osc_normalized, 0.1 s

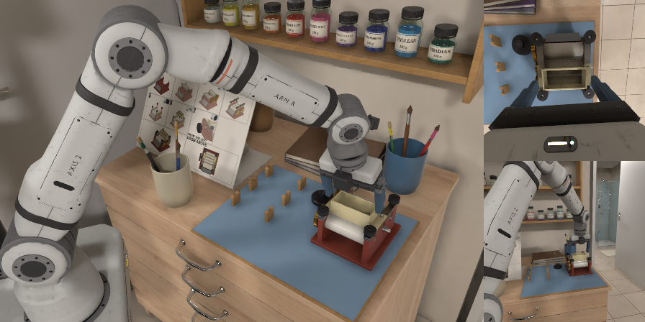R 670 -18 146, 23 13 -96, 60 -80 3, 101. Camera 295 -613 722, 19 80 -57, 96 -27 -7

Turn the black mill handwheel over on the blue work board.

[-0.009, 0.021, 0.050, -0.053, -0.032, 0.171, -0.30]
